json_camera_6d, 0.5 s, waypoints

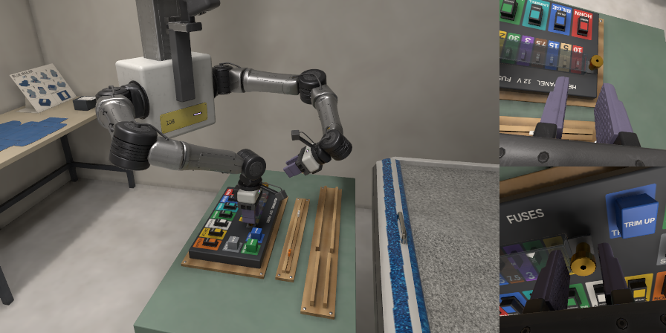R 3 149 1140, 2 90 44, -27 43 -86, 33. L 134 6 1222, -74 41 54, 29 -52 80, 30. Base. Camera 705, -2 -90 -44
{"right": {"position": [0.003, 0.149, 1.140], "rotation": [0.963, 0.101, -0.252, -0.270, 0.430, -0.862], "gripper": 0.033}, "left": {"position": [0.134, 0.006, 1.222], "rotation": [-0.609, -0.747, -0.268, 0.292, -0.525, 0.800], "gripper": 0.030}, "base": [0.000, 0.000, 0.000]}

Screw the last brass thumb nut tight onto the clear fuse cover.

{"right": {"position": [0.003, 0.149, 1.139], "rotation": [0.662, -0.342, 0.667, 0.749, 0.275, -0.602], "gripper": 0.033}, "left": {"position": [0.134, 0.006, 1.222], "rotation": [-0.608, -0.747, -0.268, 0.293, -0.525, 0.799], "gripper": 0.030}, "base": [0.000, 0.000, 0.000]}
